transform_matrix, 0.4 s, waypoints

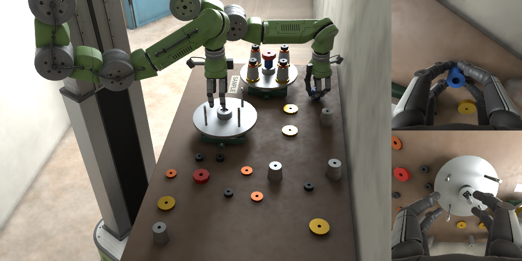R 317 143 166, 1 1 -100, -56 83 1, 61, tips 19 -38 146, 18 39 146, -18 38 146, -18 -38 146. L 471 521 21, 0 0 -100, 85 -52 0, 4, tips 19 8 146, 18 -12 146, -18 -11 146, -18 9 146. Base. Camera 1071 -732 960, -55 55 -63, 75 65 -8
right matrix: -0.827 -0.562 0.006 0.317 -0.562 0.827 0.010 0.143 -0.010 0.006 -1.000 0.166; gripper: 0.061; thumb: 0.019 -0.038 0.146; index: 0.018 0.039 0.146; middle: -0.018 0.038 0.146; ring: -0.018 -0.038 0.146
left matrix: 0.524 0.852 -0.004 0.471 0.852 -0.524 -0.004 0.521 -0.005 -0.001 -1.000 0.021; gripper: 0.004; thumb: 0.019 0.008 0.146; index: 0.018 -0.012 0.146; middle: -0.018 -0.011 0.146; ring: -0.018 0.009 0.146
base: 0.000 0.000 0.000

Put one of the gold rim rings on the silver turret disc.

right matrix: -0.799 -0.602 0.004 0.337 -0.602 0.799 0.000 0.039 -0.003 -0.003 -1.000 0.153; middle: -0.018 0.039 0.146
left matrix: 0.524 0.852 -0.003 0.468 0.852 -0.524 -0.002 0.499 -0.003 -0.002 -1.000 0.064; gripper: 0.000; thumb: 0.019 0.000 0.142; index: 0.018 0.000 0.142; middle: -0.018 0.000 0.141; ring: -0.018 -0.004 0.140
